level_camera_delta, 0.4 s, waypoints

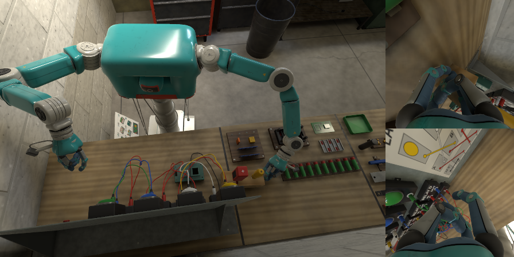R -390 673 160, 4 79 -61, 8 60 79, 0, tips 0 22 80, 15 0 123, 0 -7 98, -15 0 123. L 373 973 181, -43 62 -66, 48 -46 -75, 0, tips 0 -22 80, 6 0 123, 0 8 98, -6 0 123. Base. Camera 1860, 1 91 42, 100 -1 0

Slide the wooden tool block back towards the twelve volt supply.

R500499500t500502505i499500499m500491489r500500500 L484500499t500499505i500500499m500509489r500500499 B500500500
